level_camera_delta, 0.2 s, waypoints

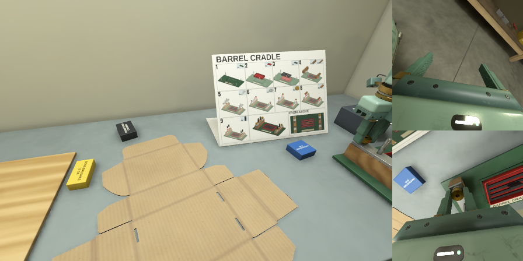R 477 302 402, 0 100 0, 100 0 3, 27. L -285 854 -418, 29 51 -81, -82 -31 -48, 110. Base. Head -14 34. Camera 1237, 0 56 83, 100 0 0

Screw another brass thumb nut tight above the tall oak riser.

R500499498500557500492 L500500500 B500500500
